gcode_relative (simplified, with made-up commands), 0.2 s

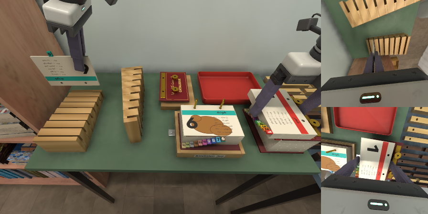R 407 -322 93, 0 0 -100, -2 -100 0, 113. L 512 227 170, 0 26 -97, -100 -1 -1, 5. Base. Head 0 50. Camera 147 0 420, 64 0 -77, 0 -100 0

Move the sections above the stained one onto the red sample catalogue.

T1 G91 G1 X0.0 Y0.0 Z0.0 A0.0 B0.0 C0.0 S118.0
T2 G91 G1 X0.0 Y0.0 Z0.0 A0.0 B0.0 C0.0 S5.3
